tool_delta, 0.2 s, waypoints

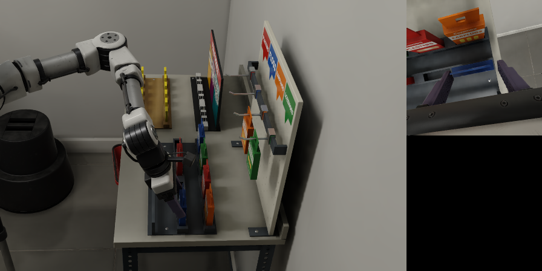R -4 893 883, 42 90 3, 8 -1 -100, 80. Base. Camera 971, 4 61 79, 100 -6 0

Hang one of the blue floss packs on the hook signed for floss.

R500500505500500500500 B500500500
